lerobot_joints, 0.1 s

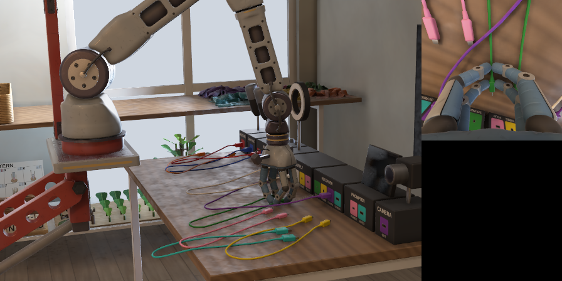R joints 17 48 117 2 15 -134, 727 -138 15, 1 1 -100, -42 91 0, 0, tips 19 -8 146, 18 8 145, -18 12 147, -18 -12 147. Torso joints 446. Base. Camera 85 -1744 527, 27 94 -20, 96 -28 -3
{"j1.pos": 16.9, "j2.pos": 48.2, "j3.pos": 116.7, "j4.pos": 2.3, "j5.pos": 14.5, "j6.pos": -133.9, "grip.pos": 0, "thumb_x.pos": 18.6, "thumb_y.pos": -7.9, "thumb_z.pos": 145.5, "index_x.pos": 18.4, "index_y.pos": 7.6, "index_z.pos": 145.0, "middle_x.pos": -18.4, "middle_y.pos": 11.9, "middle_z.pos": 146.7, "ring_x.pos": -18.4, "ring_y.pos": -11.7, "ring_z.pos": 146.8, "t1.pos": 446.2, "forward.pos": 0.0, "left.pos": 0.0, "turn_left.pos": 0.0}

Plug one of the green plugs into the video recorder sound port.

{"j1.pos": 16.9, "j2.pos": 48.4, "j3.pos": 116.6, "j4.pos": 2.2, "j5.pos": 14.5, "j6.pos": -133.9, "grip.pos": 0, "thumb_x.pos": 18.6, "thumb_y.pos": -10.3, "thumb_z.pos": 146.6, "index_x.pos": 18.4, "index_y.pos": 9.9, "index_z.pos": 147.2, "middle_x.pos": -18.4, "middle_y.pos": 9.4, "middle_z.pos": 146.1, "ring_x.pos": -18.4, "ring_y.pos": -9.2, "ring_z.pos": 146.1, "t1.pos": 446.2, "forward.pos": 0.1, "left.pos": 0.0, "turn_left.pos": 0.0}
